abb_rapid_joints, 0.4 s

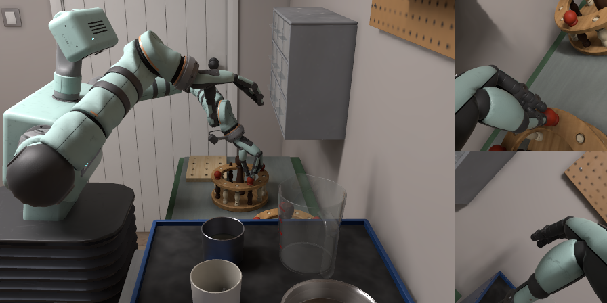R joints 91 92 -34 124 103 -87 77, 496 -236 444, 42 8 -90, 88 17 43, 81, tips 13 -10 103, 18 89 104, 3 90 105. L joints 90 60 -77 114 77 -77 91, 545 111 139, 0 0 -100, -97 24 0, 0, tips 13 -33 105, 20 -45 106, 6 -46 106. Torso joints 181. Base. Camera 484 -1071 710, -1 92 -39, 100 1 0
T_ROB_R: MoveAbsJ [90.8,92.3,-33.6,123.9,103.0,-86.9,76.5], vmax, fine, tool0;
T_ROB_R: g_MoveTo 80.6;
T_ROB_R: Set_thumb [12.6,-10.4,103.3];
T_ROB_R: Set_index [17.8,89.0,104.3];
T_ROB_R: Set_middle [3.4,89.7,105.3];
T_ROB_L: MoveAbsJ [90.5,60.4,-77.1,114.0,77.0,-77.3,91.3], vmax, fine, tool0;
T_ROB_L: g_MoveTo 0.0;
T_ROB_L: Set_thumb [12.7,-33.0,104.8];
T_ROB_L: Set_index [20.4,-44.9,106.2];
T_ROB_L: Set_middle [5.6,-45.5,105.6];
Set_torso [181.2];
Set_base [0.0,0.0,0.0];

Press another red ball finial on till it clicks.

T_ROB_R: MoveAbsJ [90.8,92.2,-33.6,123.8,102.9,-87.0,76.5], vmax, fine, tool0;
T_ROB_R: Set_thumb [12.6,-10.3,103.3];
T_ROB_R: Set_middle [3.4,89.6,105.3];
T_ROB_L: MoveAbsJ [89.3,59.9,-77.4,113.7,75.4,-76.7,91.4], vmax, fine, tool0;
T_ROB_L: Set_thumb [13.7,-45.0,100.9];
T_ROB_L: Set_index [18.4,-37.1,103.1];
T_ROB_L: Set_middle [4.6,-39.1,103.0];
Set_base [-0.1,0.0,0.0];
